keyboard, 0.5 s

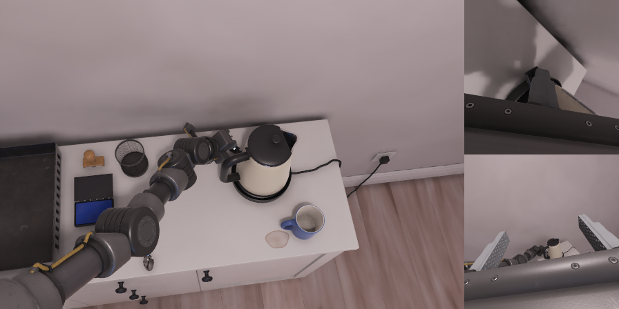R 25 430 -166, 18 7 98, 98 -2 -18, 110. L 52 1174 532, 53 73 43, 67 -67 32, 0. Camera 2021, 4 92 39, 100 -4 0

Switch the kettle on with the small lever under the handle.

L> a32 r45 s1 k2 q4 j2 z38
